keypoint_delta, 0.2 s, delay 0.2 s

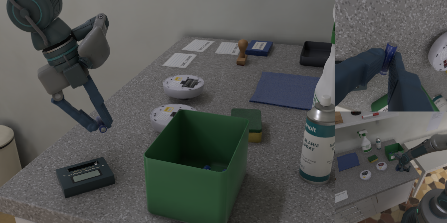R -139 377 704, 37 93 0, 88 -35 33, 11. Camera 443, -1 45 89, 100 3 0

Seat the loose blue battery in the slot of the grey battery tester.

R490491470502500504496502474
